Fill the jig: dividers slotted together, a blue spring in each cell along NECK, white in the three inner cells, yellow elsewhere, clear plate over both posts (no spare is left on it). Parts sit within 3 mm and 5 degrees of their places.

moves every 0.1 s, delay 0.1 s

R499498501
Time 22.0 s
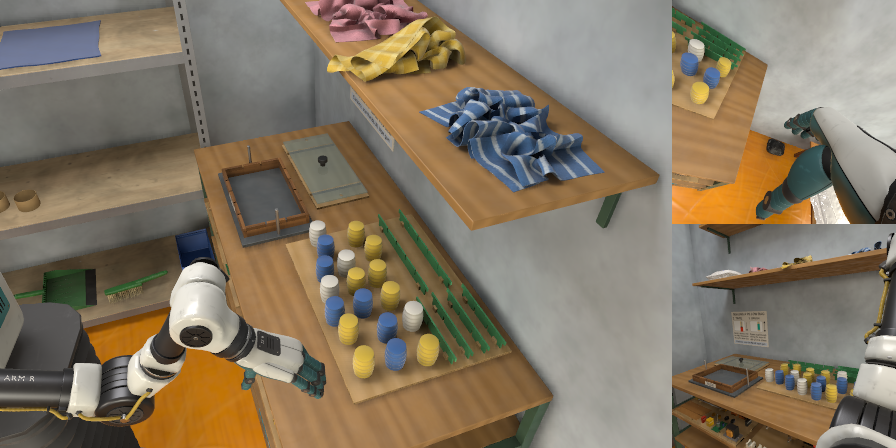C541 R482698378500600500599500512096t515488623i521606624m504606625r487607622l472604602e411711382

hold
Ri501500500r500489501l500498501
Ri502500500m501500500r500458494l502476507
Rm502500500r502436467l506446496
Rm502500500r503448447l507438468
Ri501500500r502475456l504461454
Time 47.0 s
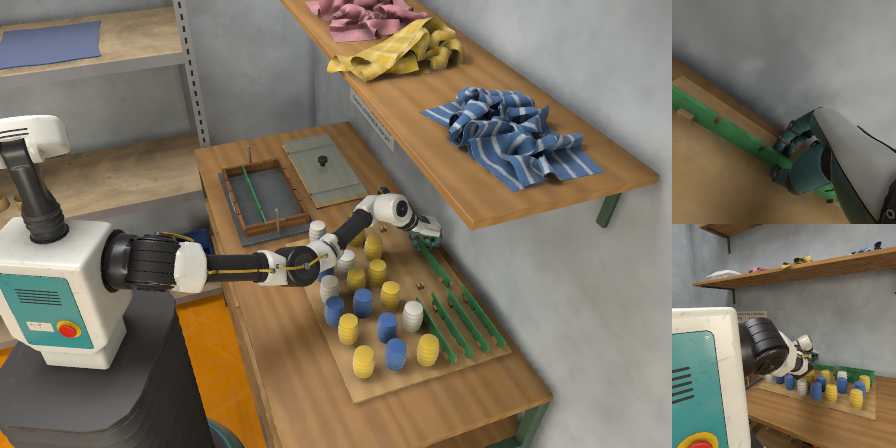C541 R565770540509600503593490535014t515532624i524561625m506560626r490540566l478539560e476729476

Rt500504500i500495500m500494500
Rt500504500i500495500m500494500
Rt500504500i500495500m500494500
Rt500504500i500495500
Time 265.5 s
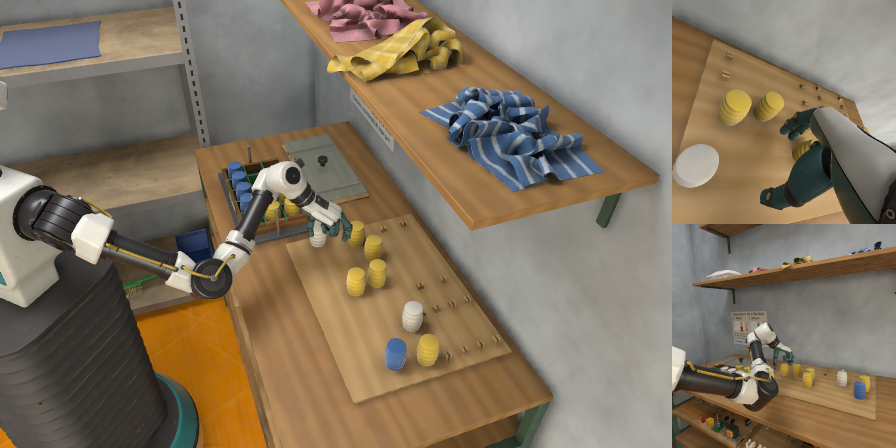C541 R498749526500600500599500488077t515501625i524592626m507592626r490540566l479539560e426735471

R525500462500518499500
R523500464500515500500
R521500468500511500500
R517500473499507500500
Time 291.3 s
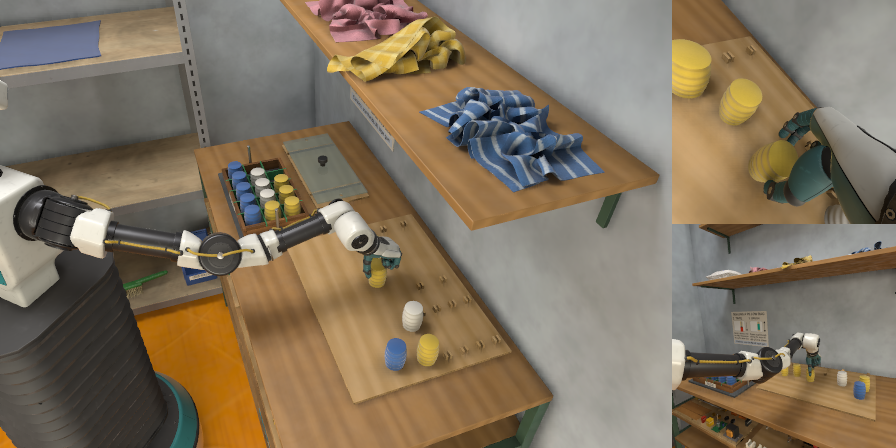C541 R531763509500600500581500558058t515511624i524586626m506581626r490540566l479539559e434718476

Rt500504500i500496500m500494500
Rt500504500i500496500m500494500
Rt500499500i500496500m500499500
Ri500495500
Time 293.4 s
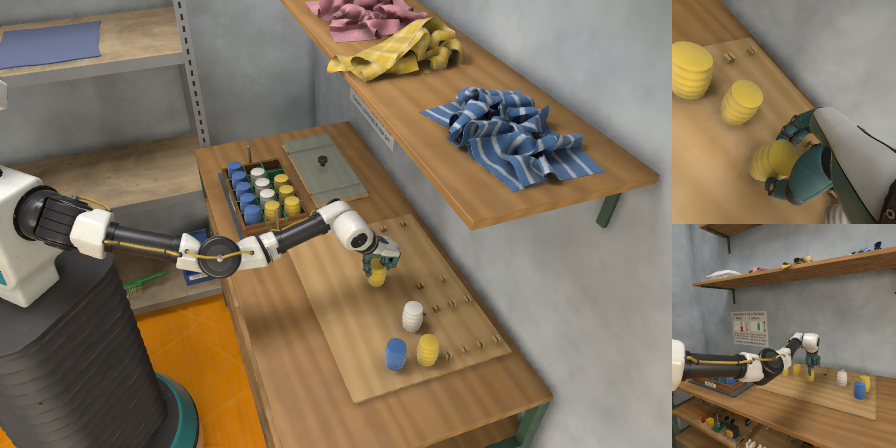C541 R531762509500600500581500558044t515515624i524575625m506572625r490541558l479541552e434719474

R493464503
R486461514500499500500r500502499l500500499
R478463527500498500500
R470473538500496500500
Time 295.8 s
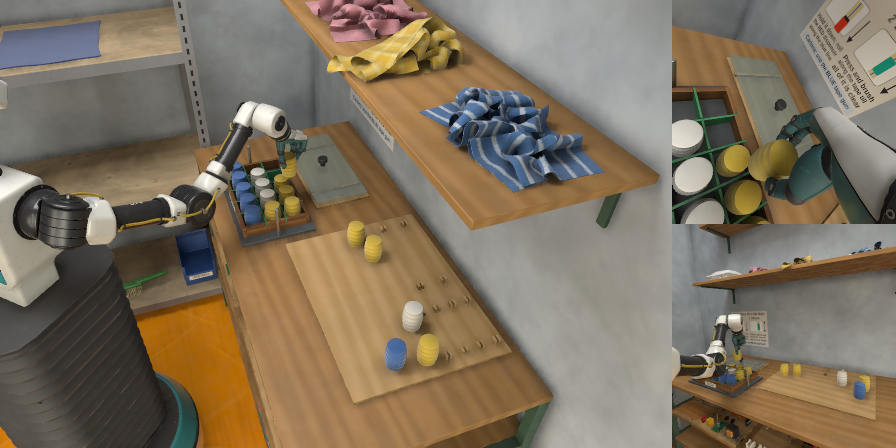C541 R465737601500600500546500589044t515515624i524575625m506572625r490543556l478542551e404724529

R474509534
R481514524
R487516516
R493515508
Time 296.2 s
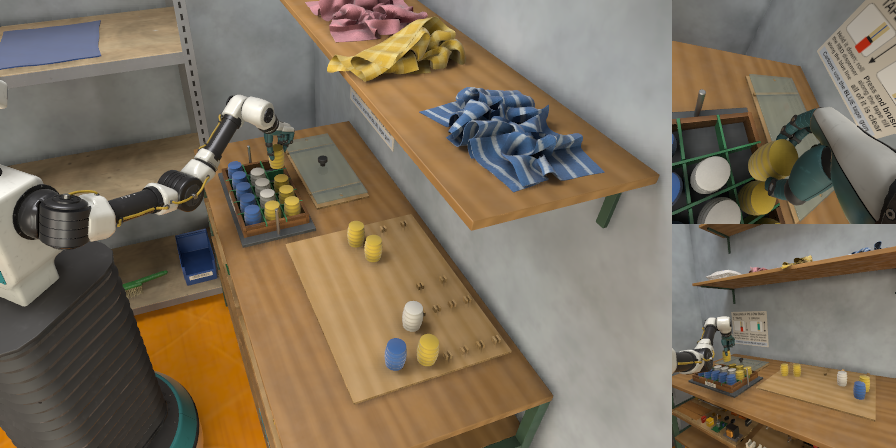C541 R453741617500600500542500591044t515515624i524575625m506572625r490543556l478542551e397720537

R496513503
R497507500
R498502500
hold
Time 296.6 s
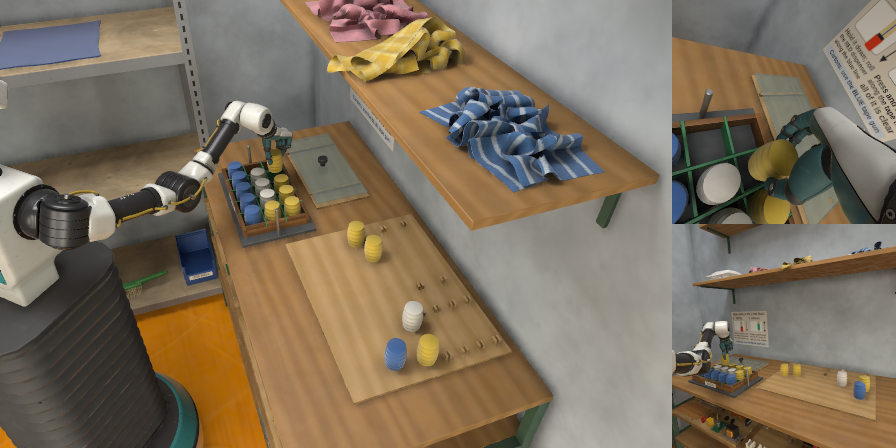C541 R451747619500600500542500591044t515515624i524575625m506572625r490543556l478542551e395722537

hold
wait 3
R500498499
hold
R500498499
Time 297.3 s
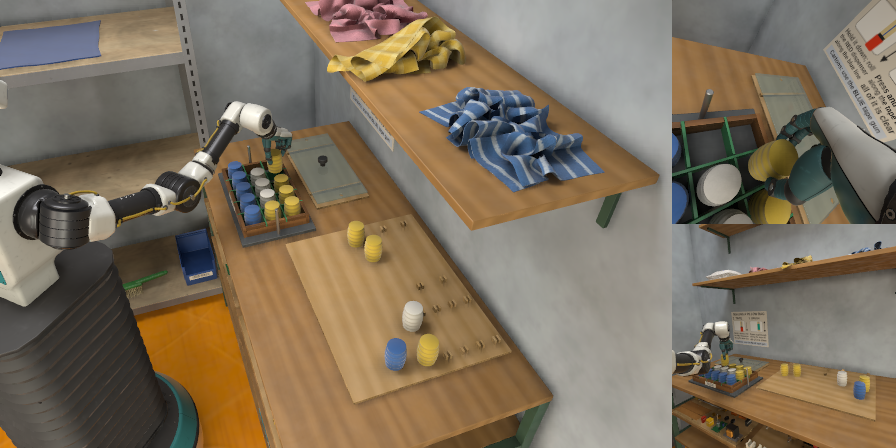C541 R451747620500600500542500591044t515515624i524575625m506572625r490543556l478542551e395721538

hold
hold
R498498499
R498501499
R498505498499500499500
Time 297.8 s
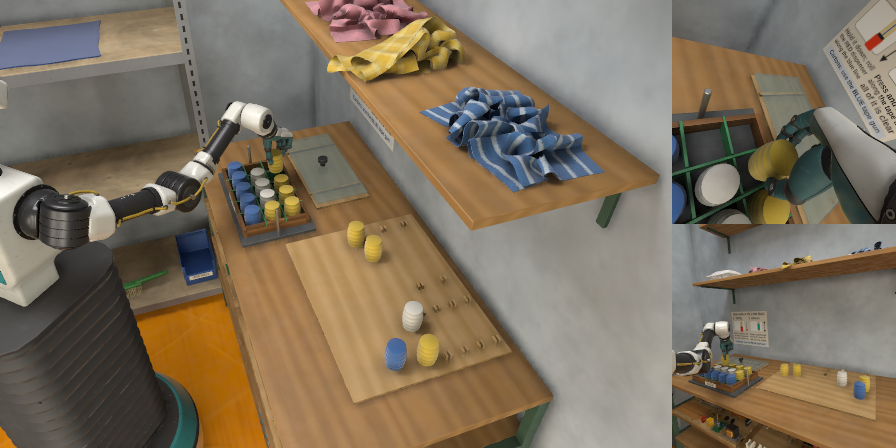C541 R452747619500600500542500591044t515515624i524575625m506572625r490543556l478542551e395721538

R498510498
R499515499
R499519499
R499521499
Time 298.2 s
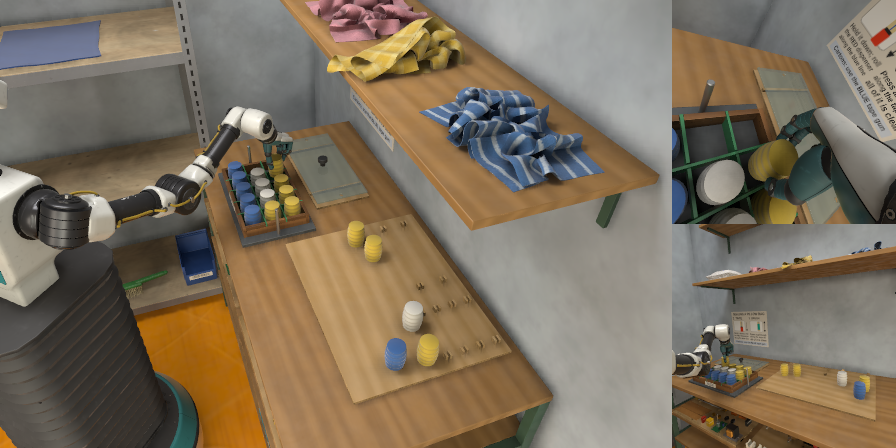C541 R452752619501600499542500591044t515515624i524575625m506572625r490543556l478542551e394723537

R499519499
R498515499
R498510499
R498507499
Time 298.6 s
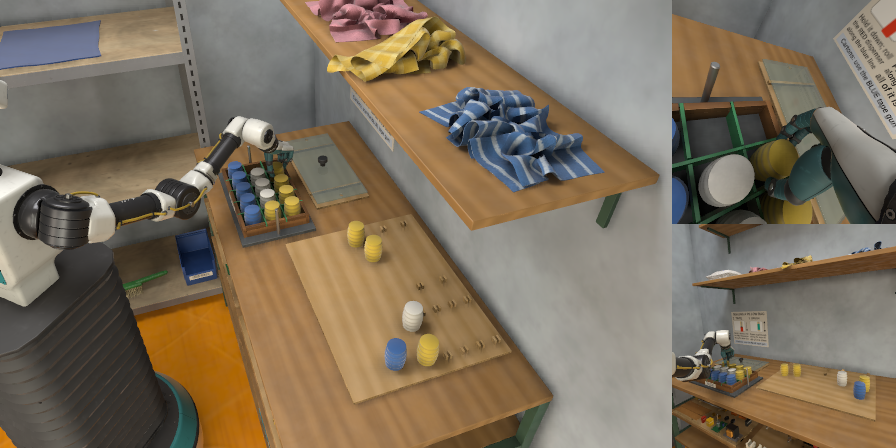C541 R452759619501600499542500591044t515515624i524575625m506572625r490543556l478542551e394726536

R499503499
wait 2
Rt501508499i499496499m500496499
Rt500499500i500499500m500499500
Rt500498500i500502500m500502500
Rt500496500i500504500m500504500
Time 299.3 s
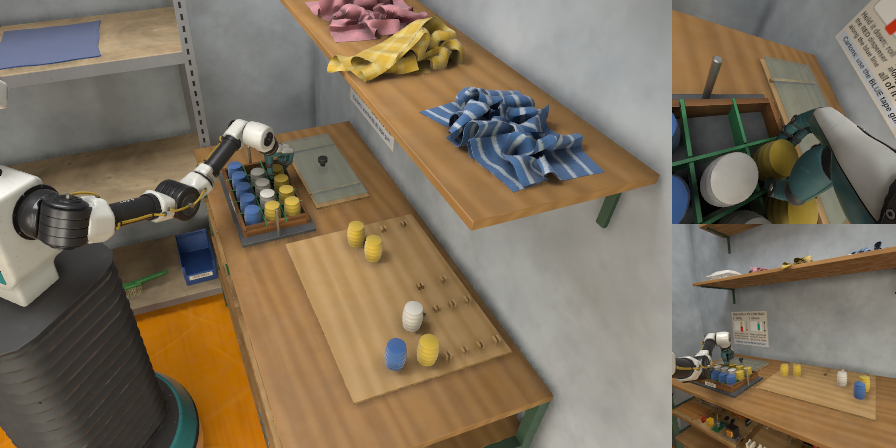C541 R452762619501600499542500591046t515513624i524576625m506572625r490543556l478542551e394727535

R498499499t500491500i500511500m500514500r500499502l500499501
Rt500485500i500516500m500520500r500496503l501498505
Rt500491500m500515500r500499505l500499504
Ri500506500r500499504l501498504
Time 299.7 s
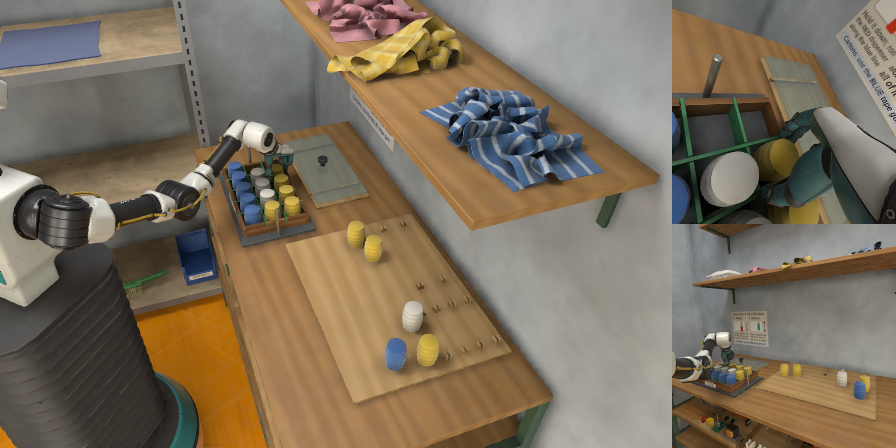C541 R452762619501600499542501591072t515502625i524589626m506589626r490541558l478540553e394727535

Rr500501505l501499504
Rr500499505l501499504
R499493499
R500484498r500500502
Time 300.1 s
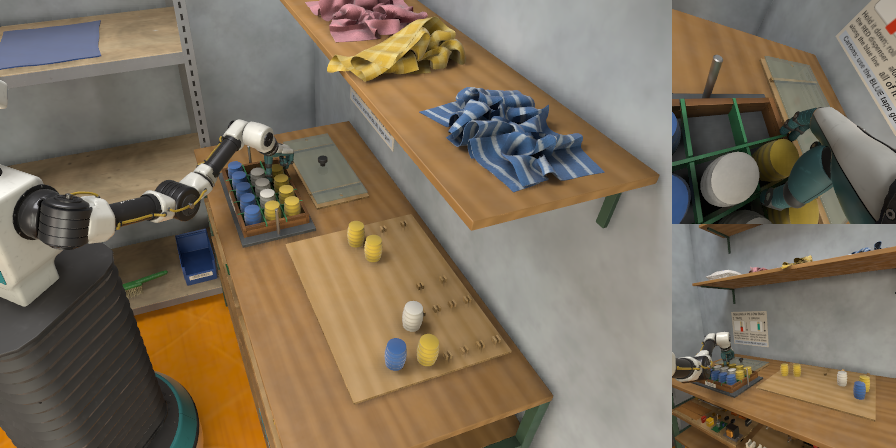C541 R452762619501600499542501591077t515501624i524592626m506592625r490540564l479539558e394727535

R505476493r500500501l500500501
R511472485r500500501
R520475475500502500500
R529480464500505500500
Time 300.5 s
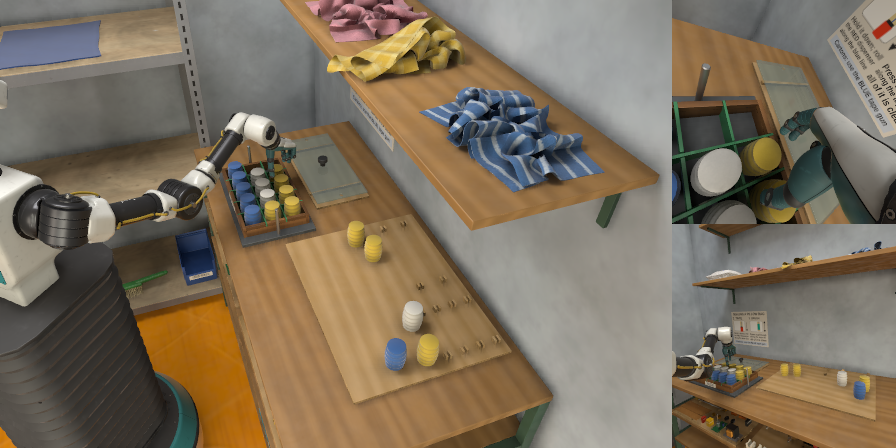C541 R455753616501600499542500591077t515501624i524592626m506592625r490540566l479539560e396726535

R535488457500508500500
R537494455500510500500
R538498455500511500500
R538499455500511500500
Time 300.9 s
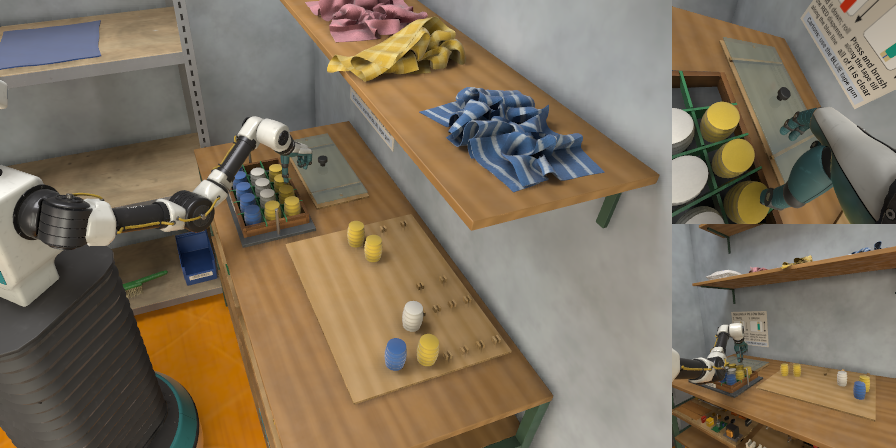C541 R468750602501600499550500586077t515501624i524592626m506592625r490540566l479539560e405729527

R538498455500511500500
R538498455501511500500
R537499455500511500500
R537499455500511500500
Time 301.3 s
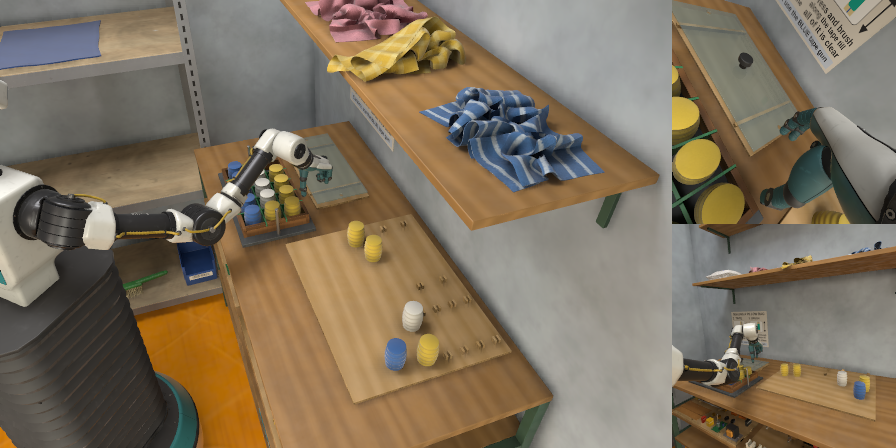C541 R484750584501600500563500578077t515501624i524592626m506592625r490540566l479539560e414731515

R537499455500512500500
R538498454500512500500
R536498457500511500500
R533498461500509500500
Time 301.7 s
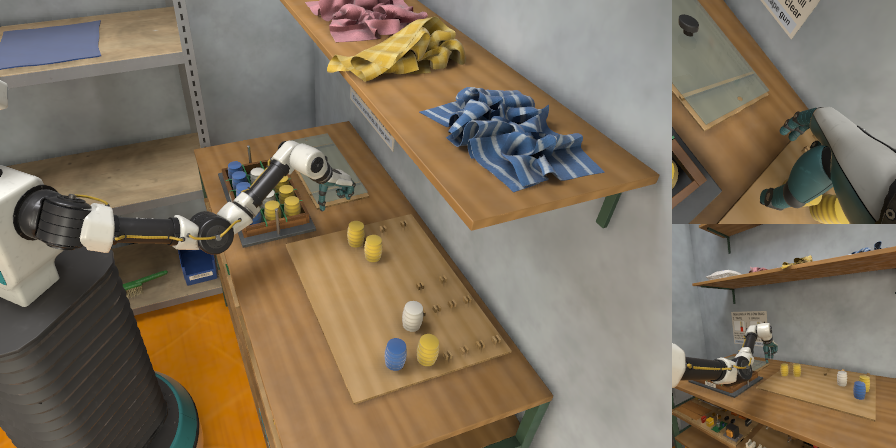C541 R500750567500600500575500567077t515501624i524592626m506592625r490540566l479539560e421728505

R527498467500507500500
R521498473500504499500
R515498479500502499500
R512498484
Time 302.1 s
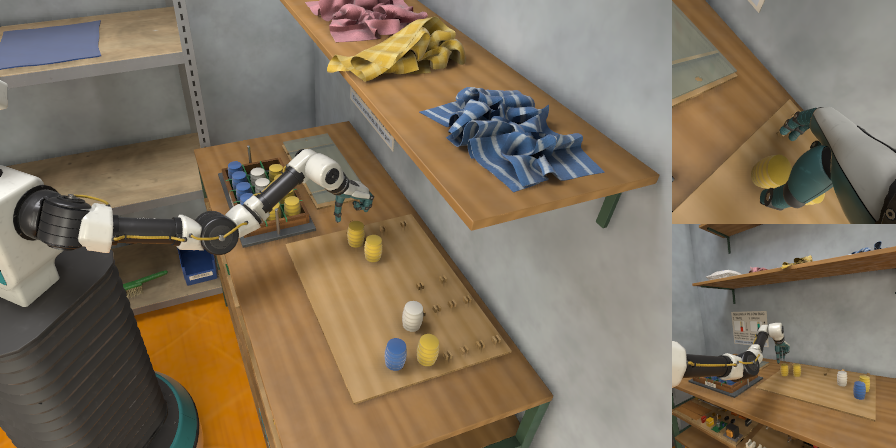C541 R513751552500600500581500559077t515501624i524592626m506592625r490540566l479539560e426724500

R507498489
R502498495
hold
hold
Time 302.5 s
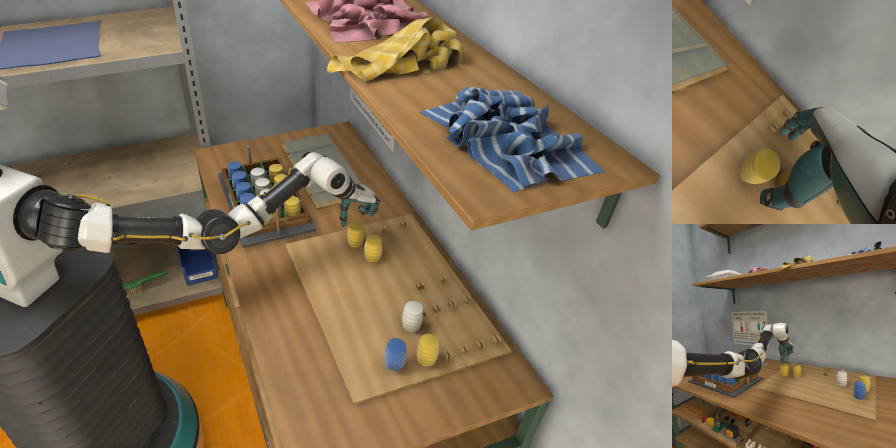C541 R517751549500600500581500558077t515501624i524592626m506592625r490540566l479539560e428721499

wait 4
R497498499
hold
hold
hold
R499508499t500505500i500496500m500495500
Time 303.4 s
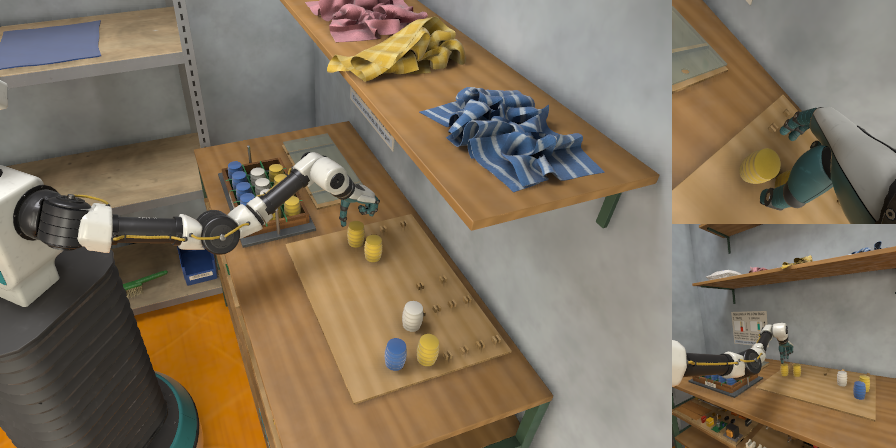C541 R516751549500600500581500558077t515501624i524592626m506592625r490540566l479539560e428722499

R499519500
R498524500i500496500m500495500
R498520500t500504500i500496500m500495500
R498516499t500504500i500496500m500495500
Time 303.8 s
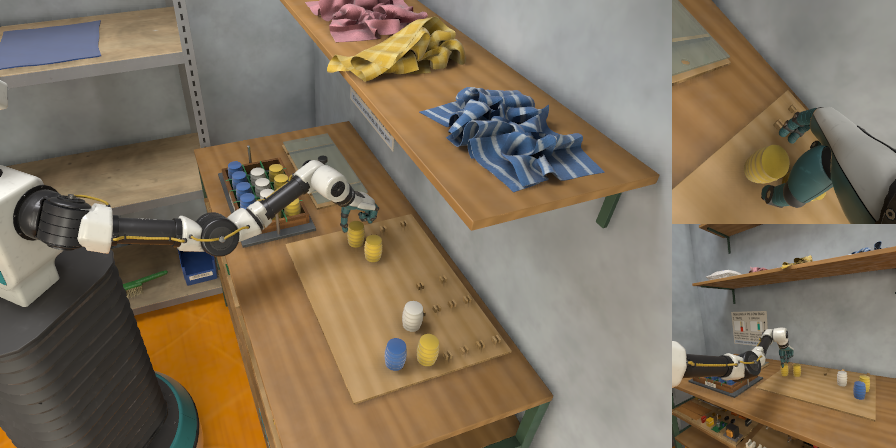C541 R517757549500600500581500558068t515505624i524588626m506588625r490540566l479539560e427723498

R498511499t500504500i500496500m500495500
R498505499t500504500i500496500m500495500
Rt500504500i500496500m500495500
Rt500504500i500495500m501495500
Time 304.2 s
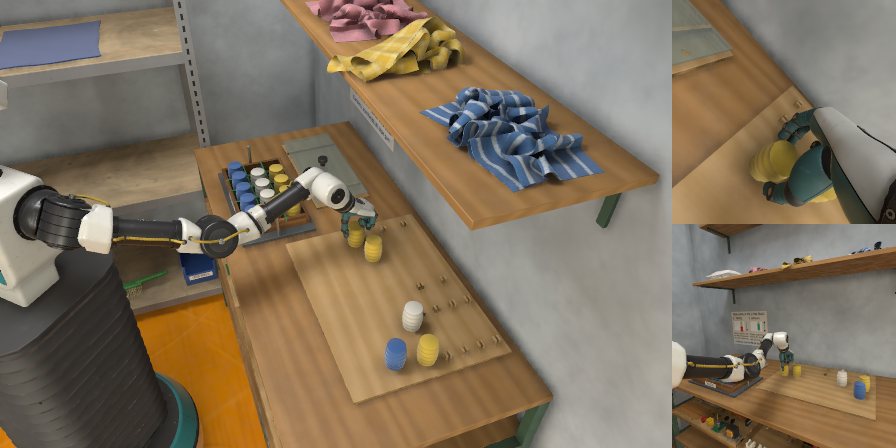C541 R517763549500600500581500558057t515510624i524583626m506581625r490540566l479539560e426725498

Rt500504500i500495500m501495500
Rt500504500i500495500m500495500
Rt500504500i500495500m500495500
Rt500499500i500494500m500499500
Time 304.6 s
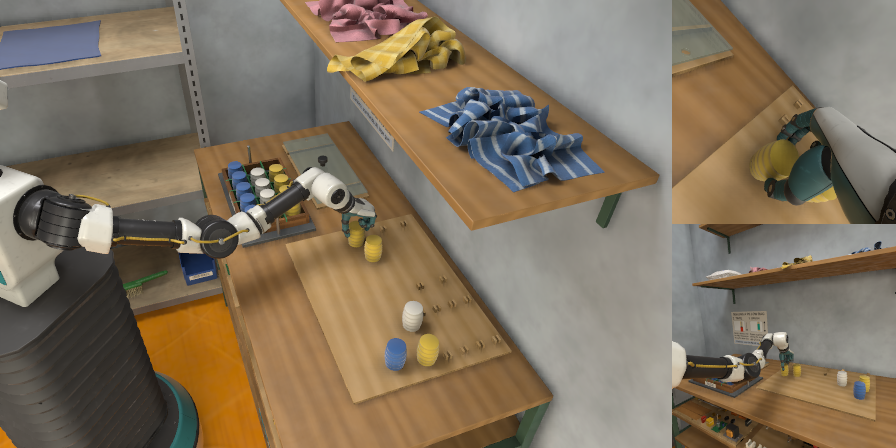C541 R517763549500600500581500558048t515514624i524577626m506576626r490540566l479539560e426725498

Ri500497500
Rt500506499m500497499r500500499
Rt501514498i499497499m500494498r500500497l501501498
Rt501518498i499495499m500493498
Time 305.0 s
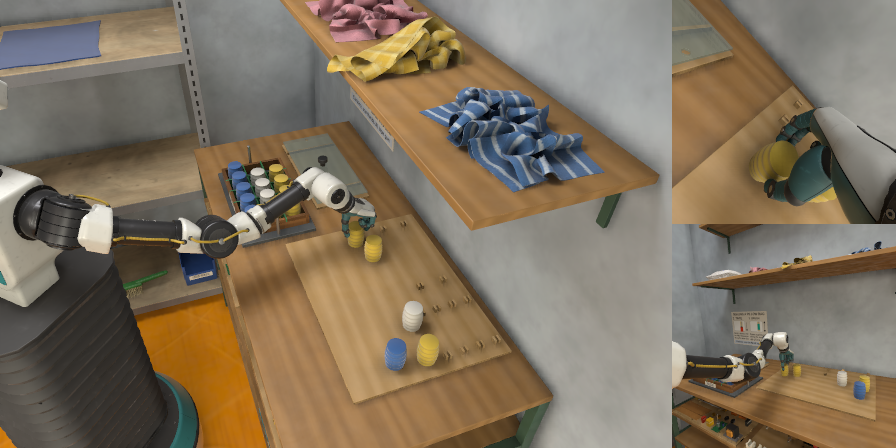C541 R517763549500600500581500558046t515513624i524575626m507574625r490540566l479539560e426725498

Rt501515498i499493498r500500497l501500497
Rt500515498i499492499m499492498r500500497l501500497
R498493500
R497484500i499492499r500500497l500500498
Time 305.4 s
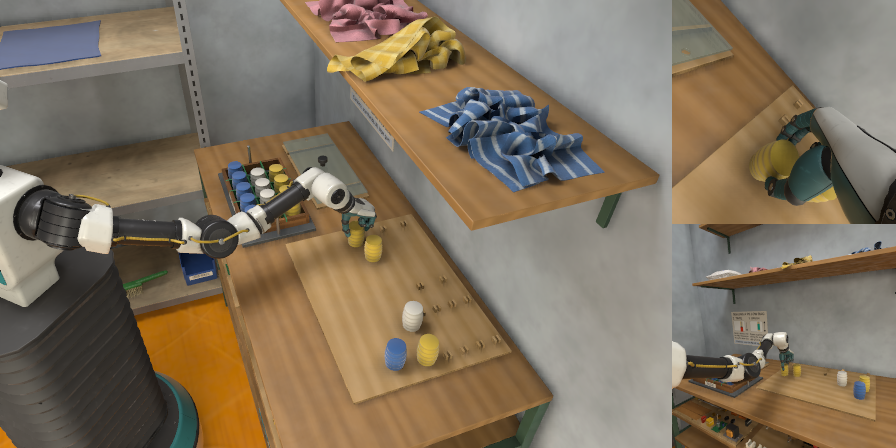C541 R517763549500600500581500558044t515515624i524575625m506574625r490540562l479539556e426725498

R494475503r500500497l500500498
R488469508
R479468517500499500500t501515498r500501497l500501498
R469471527500497500500
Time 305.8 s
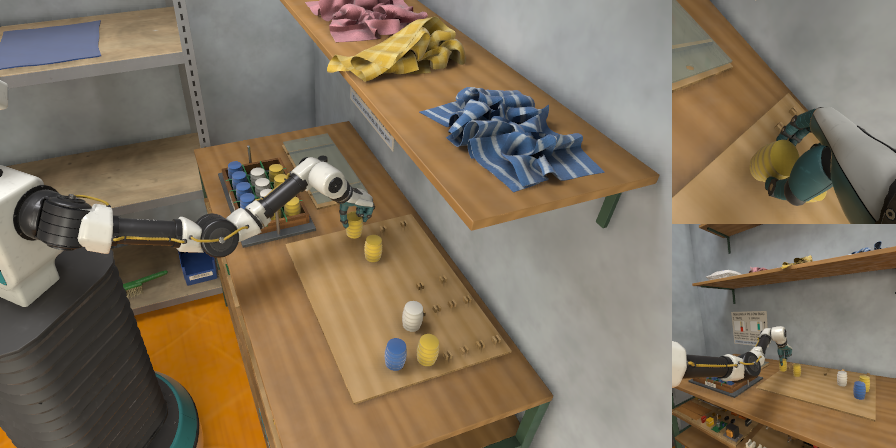C541 R515755550500600500581500558044t515515624i524575626m506574625r490540559l479539554e427724498

R462477534500495500500
R459483538500493500500r499501499l500501499
R458488539500492501500
R457489539500491501500
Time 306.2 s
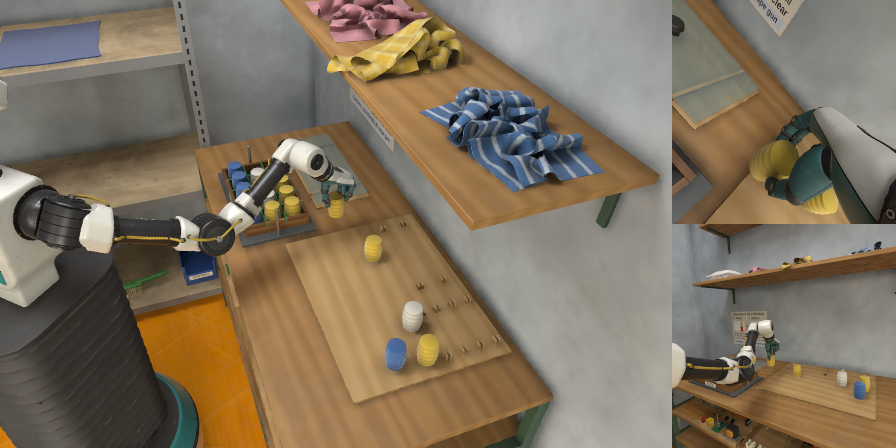C541 R500746565501600500577500564044t515515624i524575626m506574625r490541557l478541552e423728503

R457490539500491500500r500502499l500501499
R457490539500491500500
R457490540500491500500
R458489539500491500500
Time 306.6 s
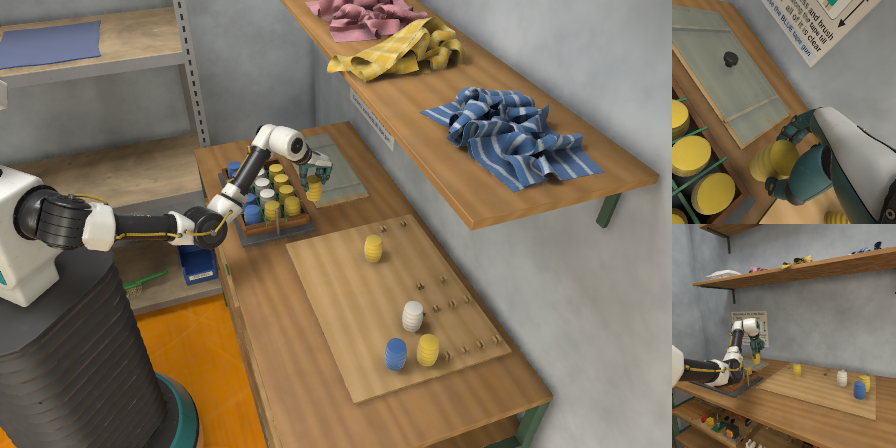C541 R483743581500600500568500573044t515515624i524575626m506574625r490543556l478542551e415731513

R458490539500491501500
R458490539500491501500
R457490539500490500500
R457490539500491500500
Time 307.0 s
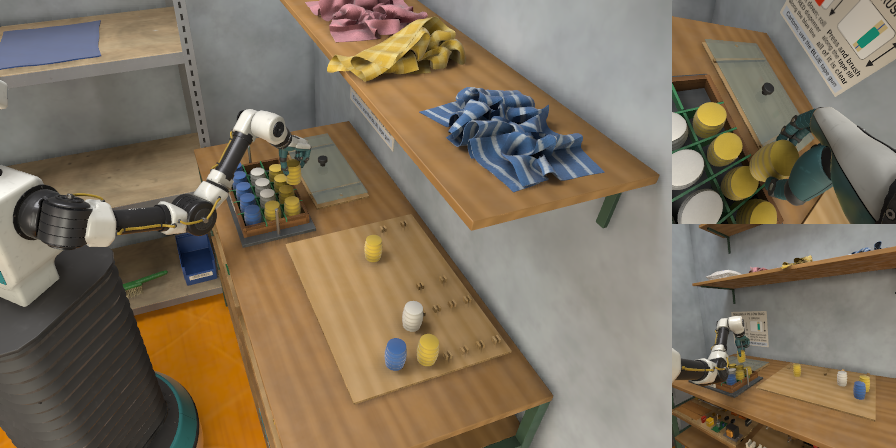C541 R466739596500600500559500581044t515515624i524575626m506574625r490543556l478542551e406730524

R457490539500491500500
R457490540501491500500
R458492539501491500500
R458494539500492500500
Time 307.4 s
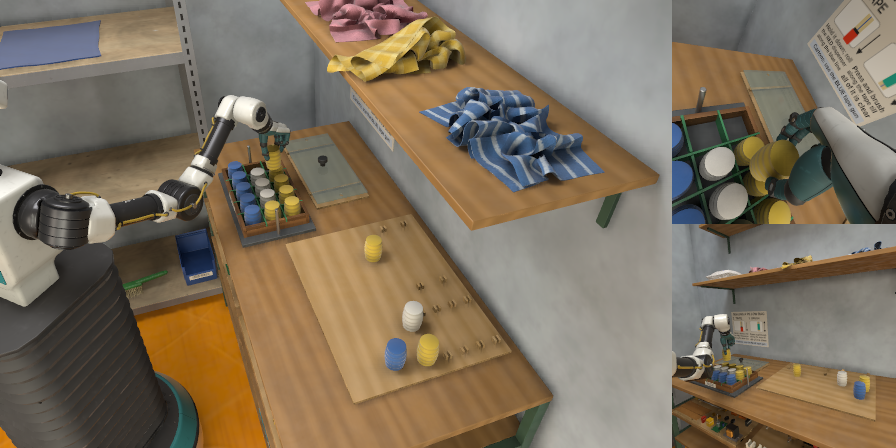C541 R449736612500600500548500588044t515515624i524575626m506574625r490543556l478542551e396726535

R460500537500494500500
R465508532
R474515523
R484519513
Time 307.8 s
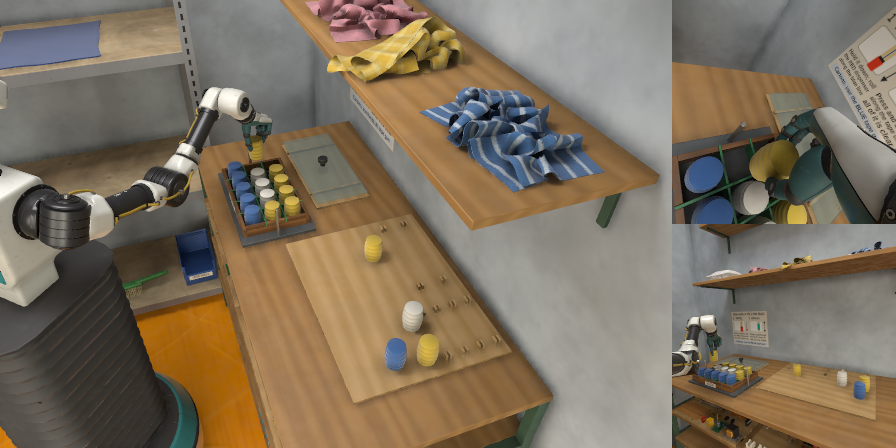C541 R434738626500600500542501591044t515515624i524575626m506574625r490543556l478542551e386721542

R492520506
R496518502t500515498m501492498
R498511500
R498504499
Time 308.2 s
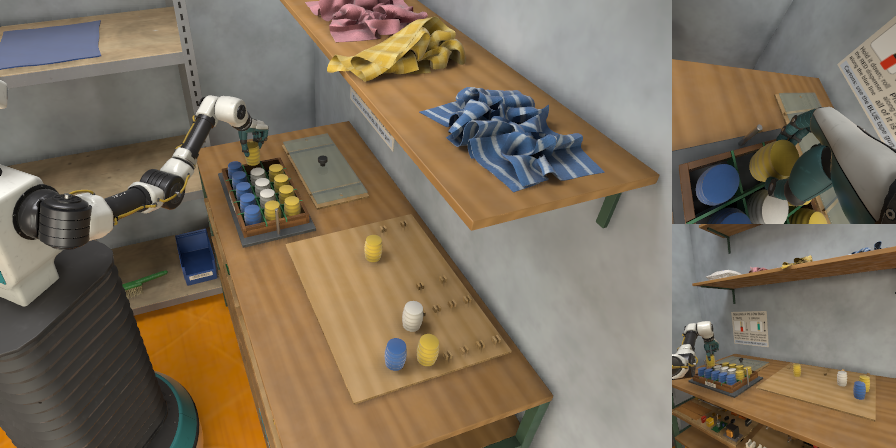C541 R431746628500600500542500591044t515515624i524575626m506574625r490543556l478542551e383723543

hold
hold
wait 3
R500498499
hold
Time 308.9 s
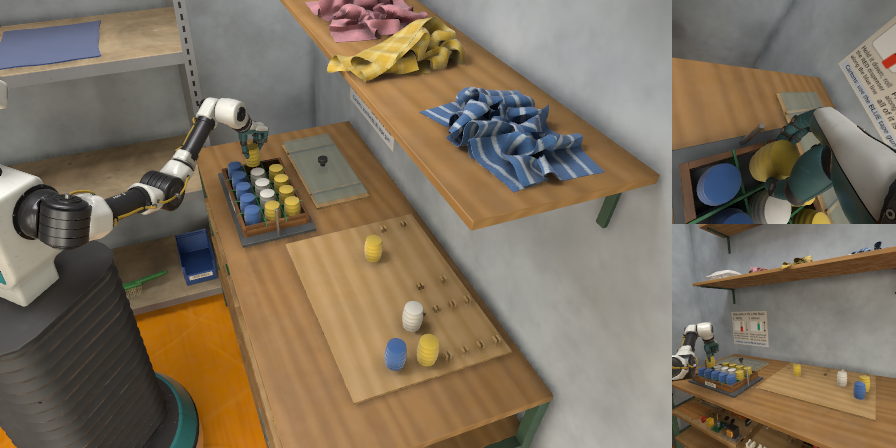C541 R431747628500600500542500591044t515515624i524575626m507574625r490543556l478542551e382724542

hold
hold
R498502499
R498507499501500499500
R498514499
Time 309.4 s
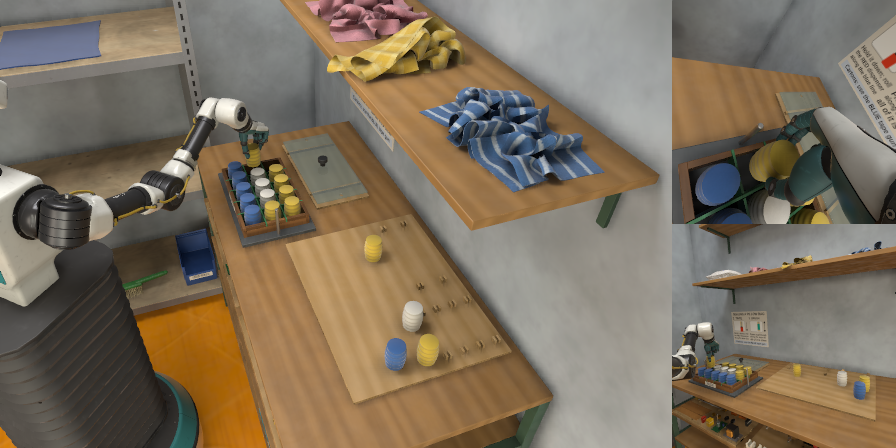C541 R432747628500600500542500591044t515515624i524575626m507574625r490543556l478542551e383724542

R498518499
R498520499
R498520499
R499516500
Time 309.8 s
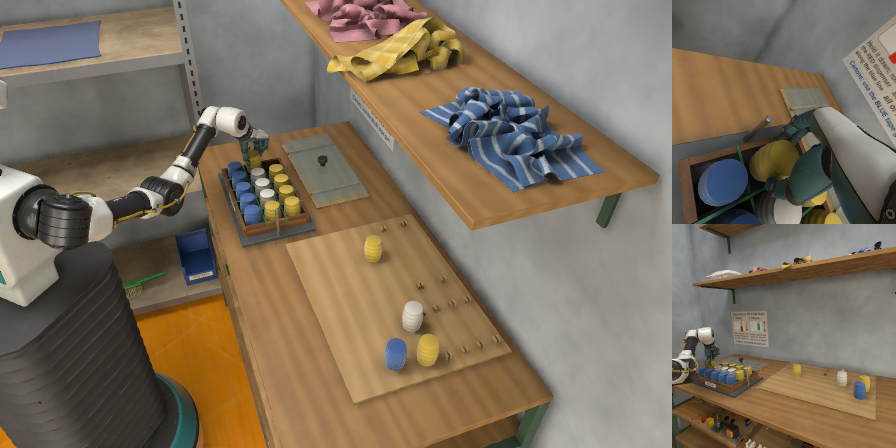C541 R431754628500600501542499591044t515515624i524575626m507574625r490543556l478542551e382728540

R499513499
R499508499
R499505499
hold
